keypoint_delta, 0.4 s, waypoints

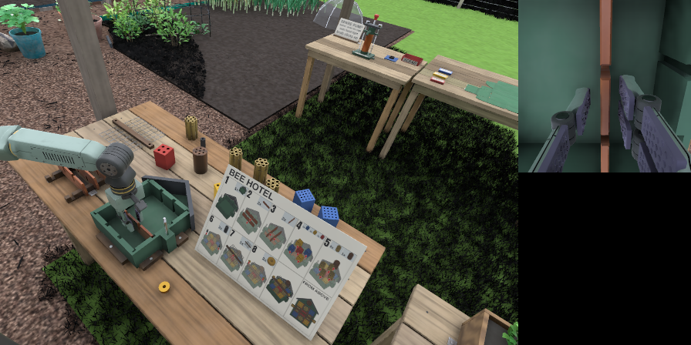R -313 759 555, -1 100 0, -63 0 -78, 28. Base. Camera 821, 7 68 73, 99 -10 0

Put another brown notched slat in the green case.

R493436502500499500500499500
